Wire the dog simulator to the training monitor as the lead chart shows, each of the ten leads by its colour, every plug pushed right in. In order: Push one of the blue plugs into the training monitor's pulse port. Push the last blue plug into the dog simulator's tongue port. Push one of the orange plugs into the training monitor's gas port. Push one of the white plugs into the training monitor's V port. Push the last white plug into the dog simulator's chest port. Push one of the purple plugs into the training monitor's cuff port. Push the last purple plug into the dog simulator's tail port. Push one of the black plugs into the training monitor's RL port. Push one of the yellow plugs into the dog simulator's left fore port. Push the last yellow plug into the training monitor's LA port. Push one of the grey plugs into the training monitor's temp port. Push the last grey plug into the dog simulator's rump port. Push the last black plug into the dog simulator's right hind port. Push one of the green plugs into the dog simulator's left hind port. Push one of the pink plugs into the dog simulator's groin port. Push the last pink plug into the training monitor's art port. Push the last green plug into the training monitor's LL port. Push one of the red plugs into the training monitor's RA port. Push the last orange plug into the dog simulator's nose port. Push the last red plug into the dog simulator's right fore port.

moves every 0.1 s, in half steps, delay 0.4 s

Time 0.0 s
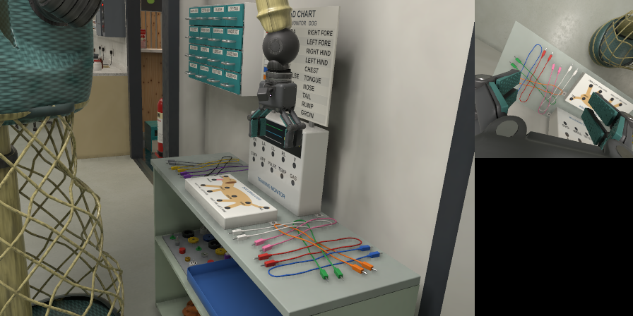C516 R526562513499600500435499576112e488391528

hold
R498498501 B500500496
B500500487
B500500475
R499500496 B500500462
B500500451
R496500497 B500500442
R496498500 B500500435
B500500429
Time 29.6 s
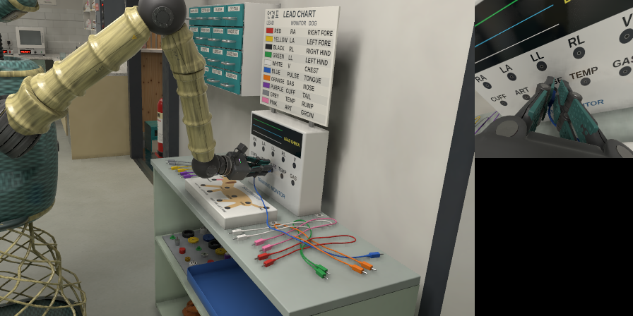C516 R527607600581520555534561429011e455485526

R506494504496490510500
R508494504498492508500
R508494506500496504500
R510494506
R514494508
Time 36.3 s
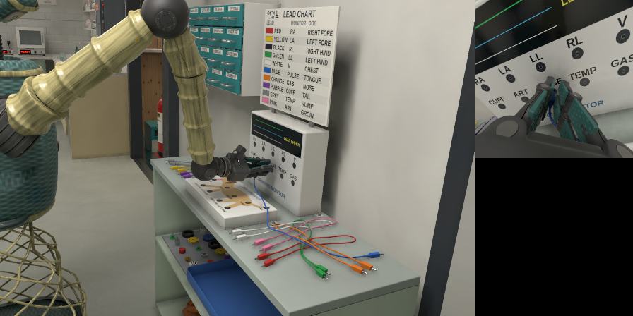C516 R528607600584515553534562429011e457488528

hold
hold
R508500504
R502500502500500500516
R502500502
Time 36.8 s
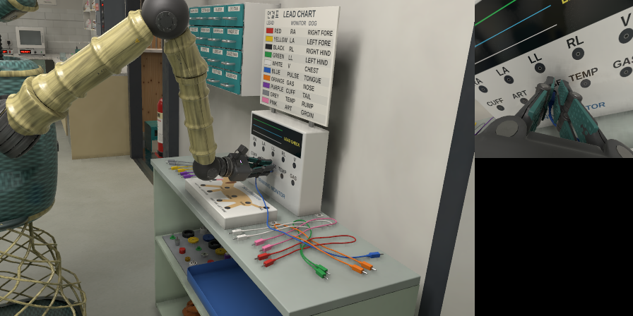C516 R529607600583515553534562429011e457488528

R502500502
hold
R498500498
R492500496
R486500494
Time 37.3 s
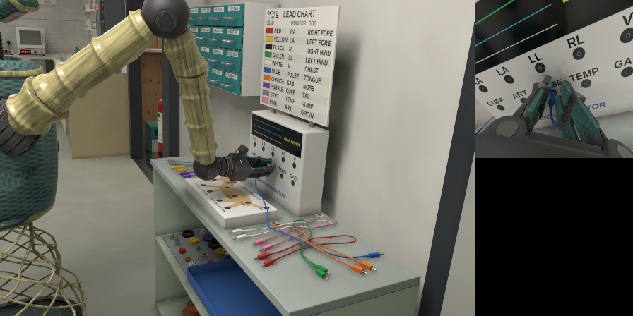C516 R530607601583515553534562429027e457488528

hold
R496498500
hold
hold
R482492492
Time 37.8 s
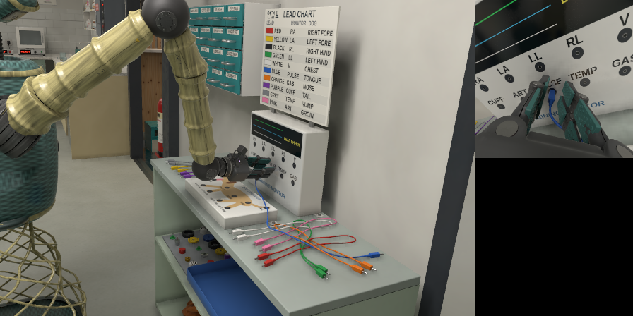C516 R528607600583515553534562429027e457488527

R462480479
R451462463498500500500
R451448449496500500500e449444461
R471436436492502498500
R497428426486504498500
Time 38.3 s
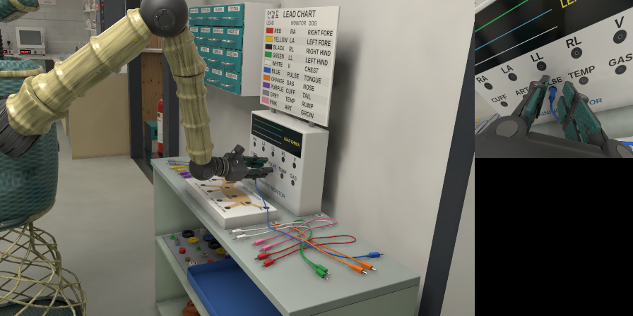C516 R524605597583515553534562429027e455485525

R523430422484504498500
R539434421484504498500
R553452417484504500500
R561470415484504500500
R565494415482504498500
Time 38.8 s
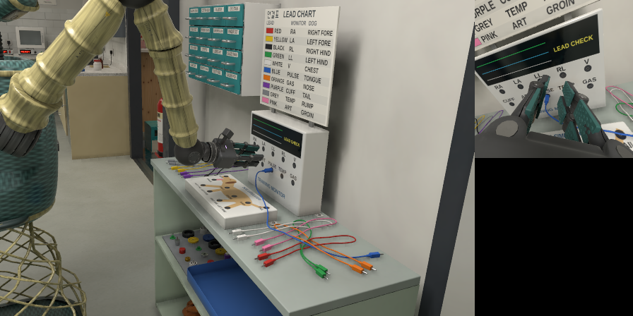C516 R519588579584519550534554423027e437468513

R569512417482504498500
R569526421484504498500
R569534423484504498500
R569540427484504498500
R571542429482506496500
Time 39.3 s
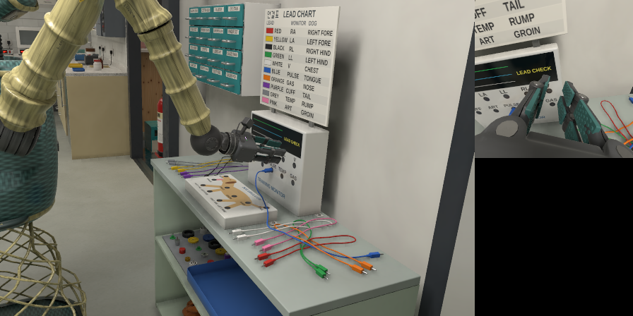C516 R536583556586525544532541415027e430465505

R571544431482506496500
R569544433484504498500
R569546435484504498500
R571548435482504496510
R573548439482504496500
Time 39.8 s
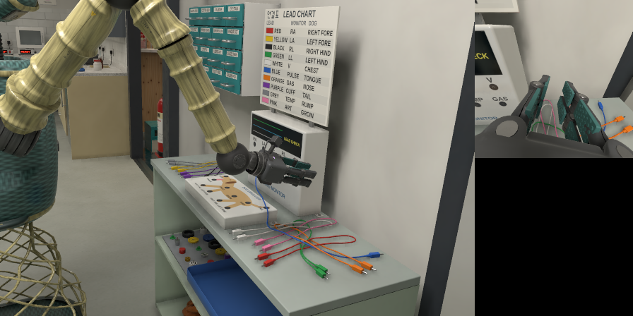C516 R556594535588529537530526408027e441475503

R573548439484504496523
R573550441484504496500
R573552445484504496505e550570515
R569552457488504498500e548570515
R560550471492502498500e542568509
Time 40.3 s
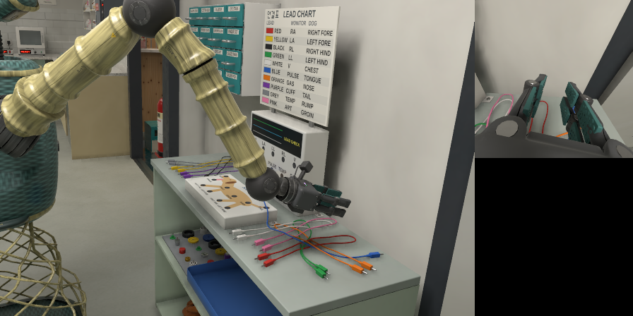C516 R576608517590532530528510405049e455491503

R540540489e530554508
R522532504
R510518508
R502510506
R498504504
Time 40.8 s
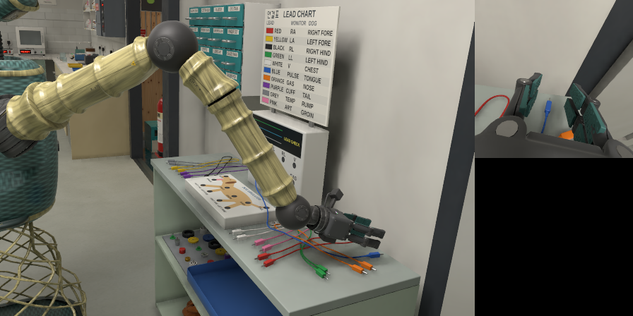C516 R594622506591533525527500404054e466509505

hold
hold
hold
hold
hold
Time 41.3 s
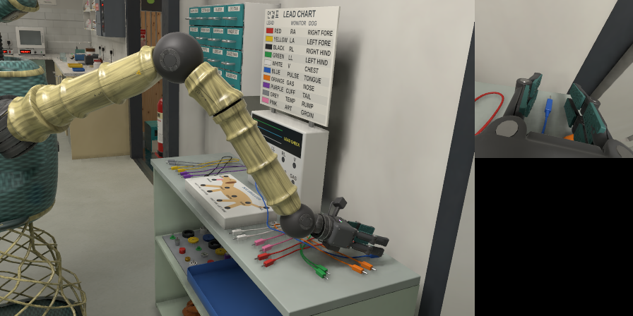C516 R595625507591532525526500404054e468512506

R500500500500500500469
R498502500
R498504500498502500500
R498506500
R498506502
R498506502
R500508502
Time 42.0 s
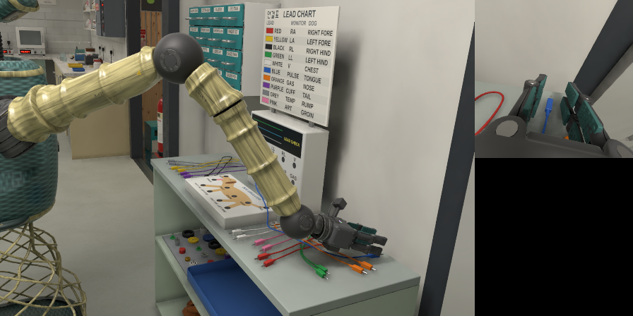C516 R595626507591533524526500403022e468512507

R500508500
R498508500
R498508500
R498510502
R498510502
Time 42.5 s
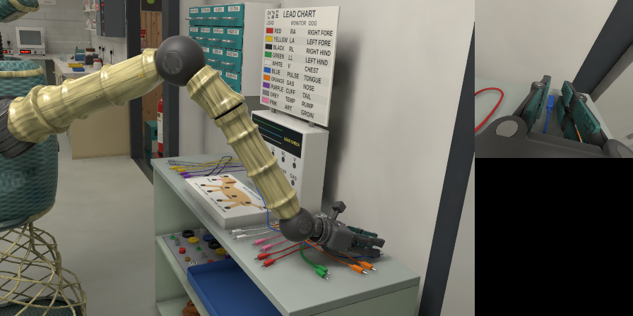C516 R595628507591533524526499403023e469514507

R498508500
R500498500
hold
hold
hold
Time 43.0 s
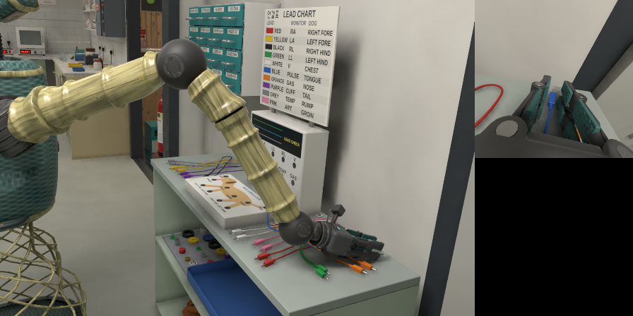C516 R595630507592532524525500403023e470516507

hold
hold
R498498500500500500477
hold
hold
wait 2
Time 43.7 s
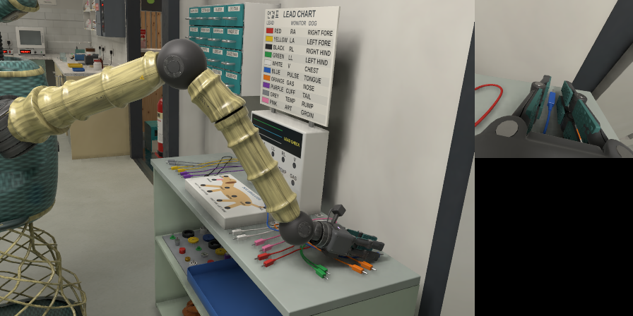C516 R595630507591533524526500403023e470516507

hold
R494478504
R486454508
R478428514
R472410518498496500500
R470398518490488502500e452414503
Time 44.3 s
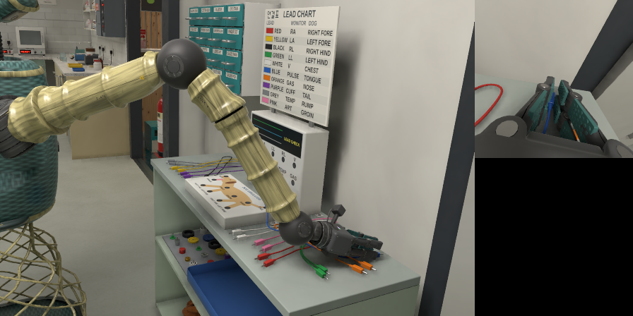C516 R595630507591533524526500403011e469514507

R470396518482480502500e448416501
R472400520474472500500e446424493
R472406518468464499500e446434489
R472410518466460499500e450442497
R470412520464460497500e454444511
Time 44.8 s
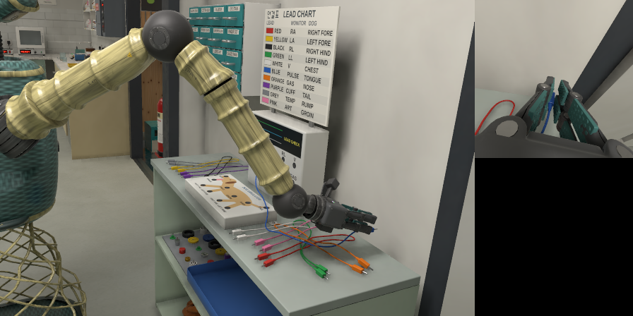C516 R588608511590534528531495405011e457493507

R468416521466460495500e462448525
R466416523466458495500e463452535
R464420523466458493500e465456541
R462420525468458491500e465458543
R456424527470460492500e463460539
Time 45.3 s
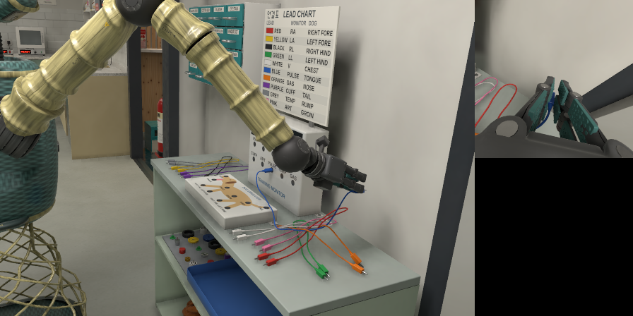C516 R581585515579543543557470424011e446480507

R452426529470458490500e461462535
R447432533470458488500
R445436535470458488500
R441442537472458486500
R437446539472456486500e456466527
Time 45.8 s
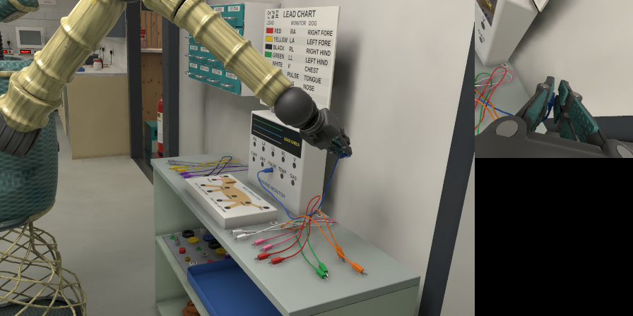C516 R569562522562554557577446467011e434465519

R433454545472456486500e456468531
R433466551474456486500e456472527
R435474559474456484500e458474525
R439482563474456482500e460476527
R443492569476456482500e466482527
